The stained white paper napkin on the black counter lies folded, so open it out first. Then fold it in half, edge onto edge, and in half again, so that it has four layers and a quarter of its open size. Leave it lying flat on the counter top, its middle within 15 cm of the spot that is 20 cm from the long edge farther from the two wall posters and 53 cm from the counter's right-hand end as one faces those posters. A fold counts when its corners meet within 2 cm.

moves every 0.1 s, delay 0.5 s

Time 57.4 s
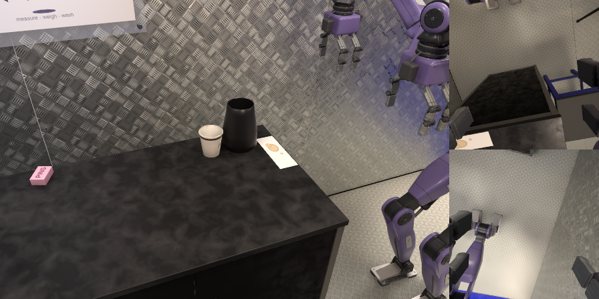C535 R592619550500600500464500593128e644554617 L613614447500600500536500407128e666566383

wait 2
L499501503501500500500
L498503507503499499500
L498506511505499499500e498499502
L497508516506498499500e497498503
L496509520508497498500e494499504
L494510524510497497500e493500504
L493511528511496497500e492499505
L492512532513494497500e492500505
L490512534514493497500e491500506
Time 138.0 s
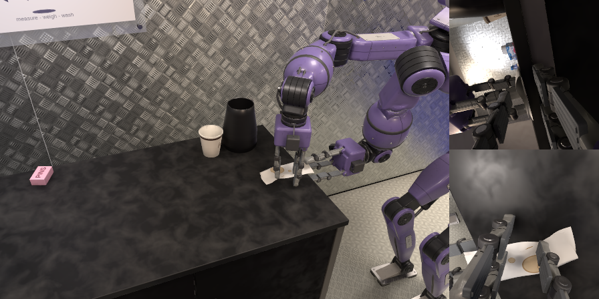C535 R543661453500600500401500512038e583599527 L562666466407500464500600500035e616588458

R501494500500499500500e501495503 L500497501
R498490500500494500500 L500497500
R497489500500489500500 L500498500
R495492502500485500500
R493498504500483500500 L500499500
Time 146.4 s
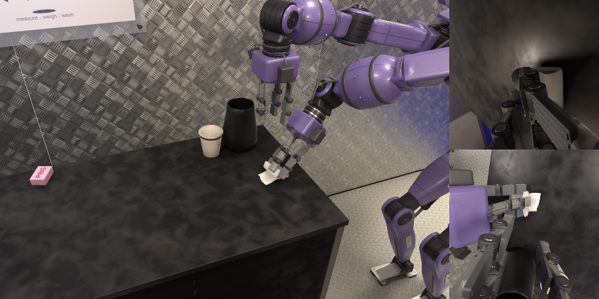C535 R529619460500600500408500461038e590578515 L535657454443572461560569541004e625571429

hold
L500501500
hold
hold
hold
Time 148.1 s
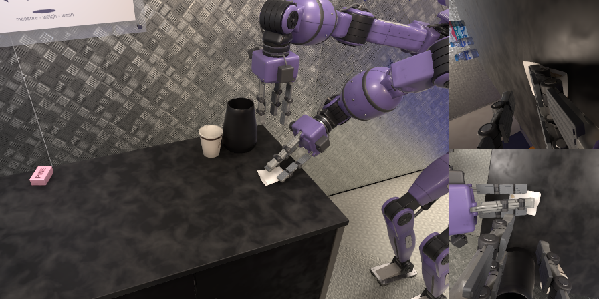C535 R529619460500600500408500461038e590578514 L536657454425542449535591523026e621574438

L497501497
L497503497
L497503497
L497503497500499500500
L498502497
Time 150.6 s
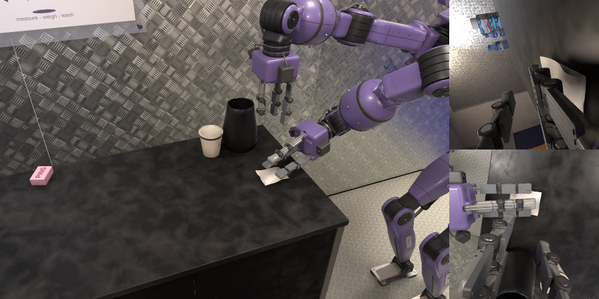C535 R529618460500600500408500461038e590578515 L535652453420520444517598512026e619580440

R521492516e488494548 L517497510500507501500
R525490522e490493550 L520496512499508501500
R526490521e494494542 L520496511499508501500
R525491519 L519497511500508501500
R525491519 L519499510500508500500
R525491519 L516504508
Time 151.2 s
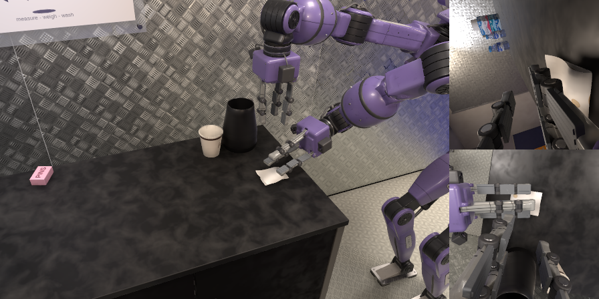C535 R531618461500600500408500461038e589578519 L536651454419521446518598512026e620577439

R525491520 L511510505
R525491520e504492529 L503513502500500500500
R523492518e507485527 L495510498
R515494511e506487516 L493508497
Re502497505 L494507498
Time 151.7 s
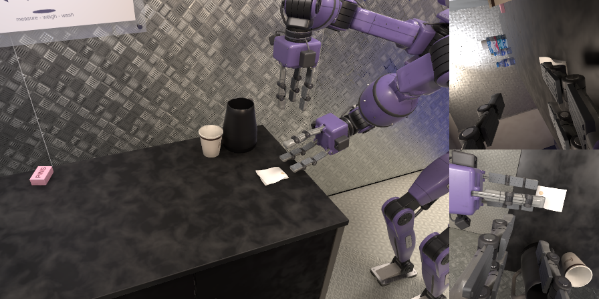C535 R544613472499600500408499461038e585575542 L547649460411520459518598508060e622572436

L496505498
L498502499
hold
R501500500
L499500500
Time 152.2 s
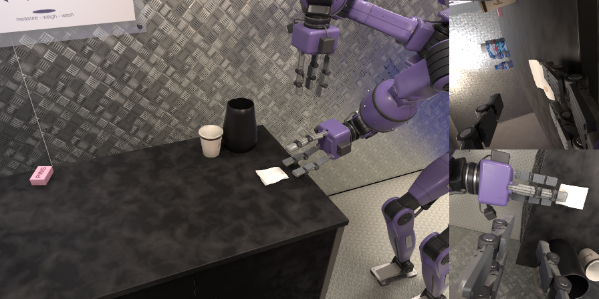C535 R556608481499600500408499461038e588570556 L549654461410519460518598508059e621576437

L495500498
L491500496e500507493
L489500495e501508488
L488500494e501508489
L482500490
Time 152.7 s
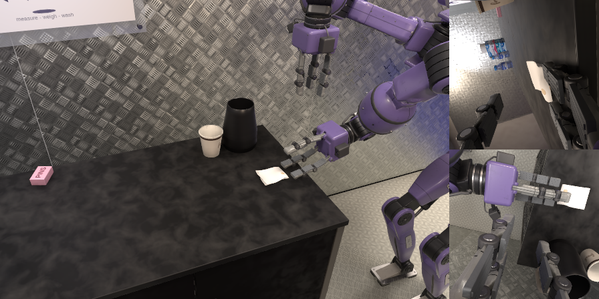C535 R556609481500600500408500461038e587570556 L548655460410519460518598508059e621577437

L476501486
L473501483500499500500
L473500482
L473500483
L473501483500499500500
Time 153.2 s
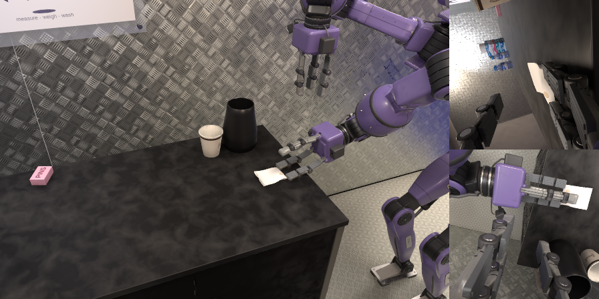C535 R556609481500600500408500461038e587571556 L543655458411519460518598508059e621579433

L474501483
Re500499500 L474500484e499513494
L473500483500500500500e500518490
L473501482e499517494
L473501483500502500500e499510499
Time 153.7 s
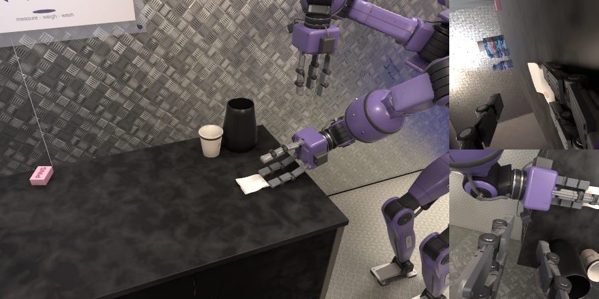C535 R556609481500600500408500461038e587570556 L529655450411519459518598508059e621582431

L472500484500504501500e499509500
L472501484500506500500e500510497
L472501484500506500500
L472501484500506500500
L472501486500506500500
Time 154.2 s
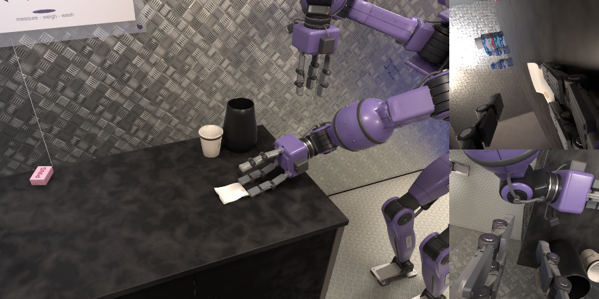C535 R556609481500600500408500461038e587570556 L514655440412520457518598508059e621589428

L474501487500506500500
L477501489500506500500
L478501490500507500500
L478501490500507500500
L478501490500506501500
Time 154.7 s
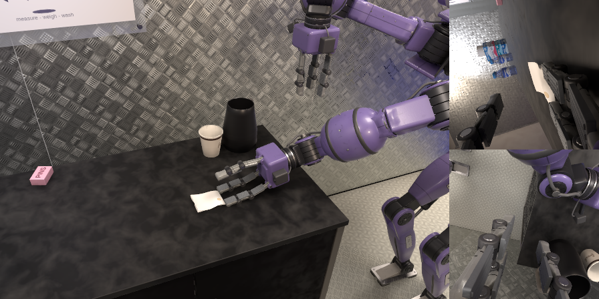C535 R556609481500600500408500461038e587570556 L499655432408519465518598507059e620596428

L480501491500506501500
L489501495500504500500
L497501498
hold
hold
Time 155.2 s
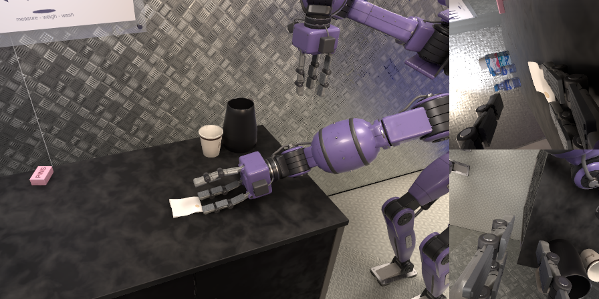C535 R556609481500600500408500461038e587570556 L486655425405519476519598504059e619605430

hold
hold
L495501499
L492501498
hold
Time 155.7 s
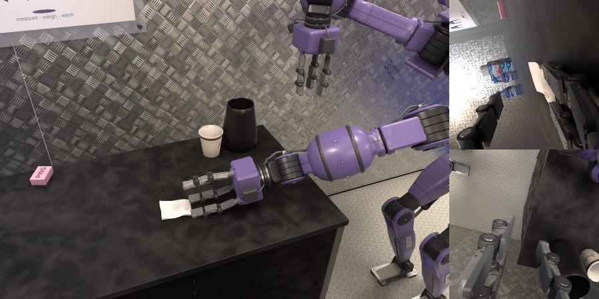C535 R556609481500600500408500461038e587570556 L481655422404519482519598503059e619613434

hold
hold
L506498502
L514496503
L520490503
L523485504
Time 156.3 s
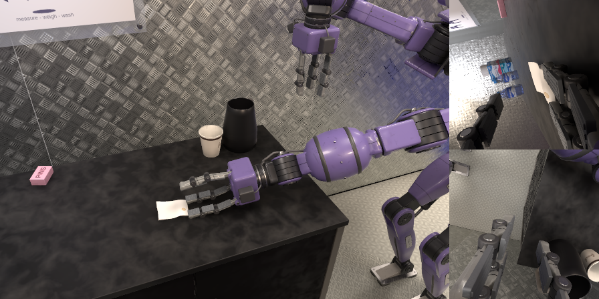C535 R556609481500600500408500461038e587570556 L479655422404519482519598503059e618618439

L524482505
L524482505
L528480505
L533477505
L537475506
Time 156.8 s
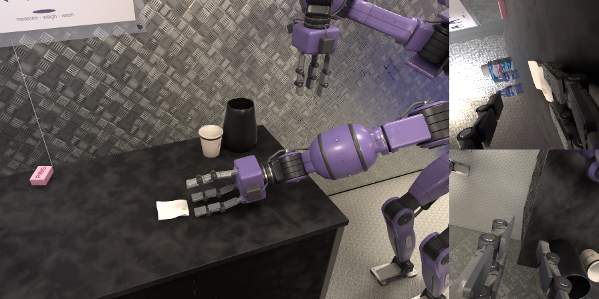C535 R556609481500600500408500461038e587570556 L484654423404519481519598503059e620607429

L538475506
L538476506e521465483
L537477506e520467487
L526483505e514479491
L510492502
